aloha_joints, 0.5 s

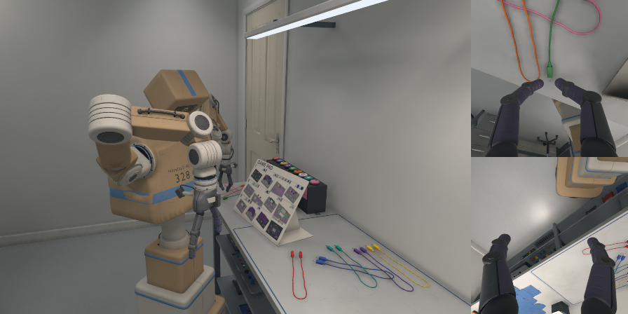R joints 144 42 -130 118 -72 33 68, 338 -319 270, 0 0 -100, 0 100 0, 126, tips 0 -74 146, 0 74 147. L joints 45 133 -111 124 -28 0 -126, -29 555 65, -1 -2 -100, 93 -36 0, 18, tips 0 17 146, 0 -17 146. Torso joints 513. Base. Camera 723 -995 699, -39 89 -25, 91 40 0
[0.789, 2.321, -1.938, 2.171, -0.496, 0.003, -2.208, 0.14, 0.000, 0.017, 0.146, 0.000, -0.017, 0.146, 2.516, 0.729, -2.265, 2.055, -1.262, 0.572, 1.179, 1.00, 0.000, -0.074, 0.146, 0.000, 0.074, 0.147, 0.513, 0.000, 0.000, 0.000]

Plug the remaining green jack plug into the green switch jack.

[0.881, 2.189, -2.116, 2.094, -0.390, -0.094, -2.226, 0.14, 0.000, 0.018, 0.146, 0.000, -0.017, 0.146, 2.516, 0.728, -2.265, 2.055, -1.262, 0.572, 1.179, 1.00, 0.000, -0.074, 0.146, 0.000, 0.074, 0.147, 0.513, 0.000, 0.000, 0.000]
